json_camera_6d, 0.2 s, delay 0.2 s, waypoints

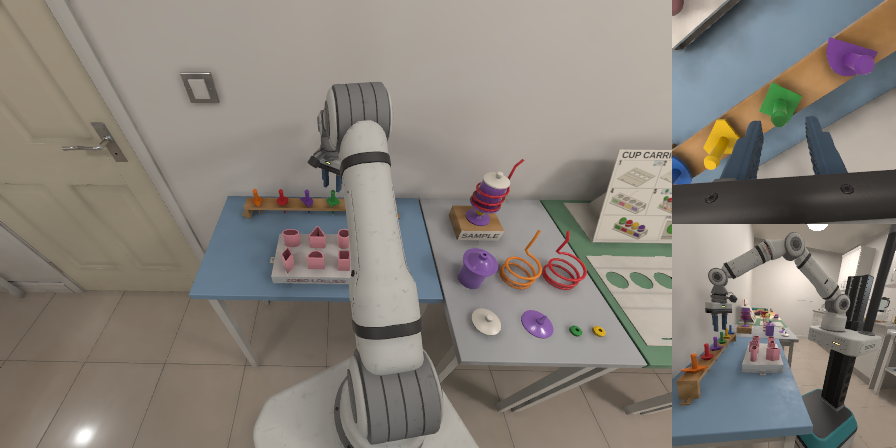R -12 -128 973, 0 67 74, -86 -38 35, 38. Base. Head -25 48. Camera 768, 0 -68 -74
{"arm": {"position": [-0.012, -0.128, 0.973], "rotation": [-0.513, 0.634, -0.579, -0.858, -0.378, 0.346], "gripper": 0.038}, "base": [0.000, 0.000, 0.000], "head": [-0.430, 0.829]}

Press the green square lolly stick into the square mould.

{"arm": {"position": [-0.008, -0.098, 1.003], "rotation": [-0.517, 0.634, -0.575, -0.856, -0.383, 0.348], "gripper": 0.038}, "base": [0.000, 0.000, 0.000], "head": [-0.428, 0.829]}
